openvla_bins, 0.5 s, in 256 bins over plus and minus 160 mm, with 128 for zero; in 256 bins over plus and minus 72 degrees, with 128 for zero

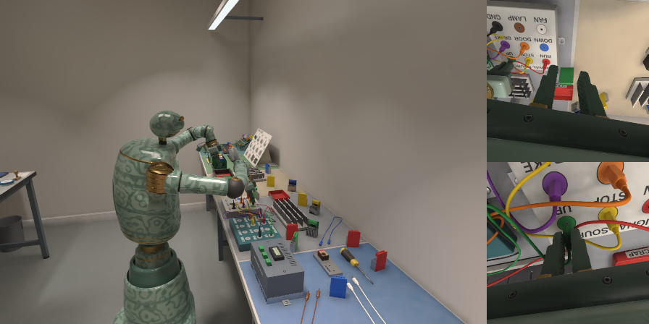R 52 214 1591, 30 89 34, -23 -28 93, 10. L -140 14 1696, 32 90 28, -5 -28 96, 27. Base. Camera 730, -1 -96 -28

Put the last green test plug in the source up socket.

130 143 133 128 128 128 0 128 128 128 128 128 128 64 128 128 128
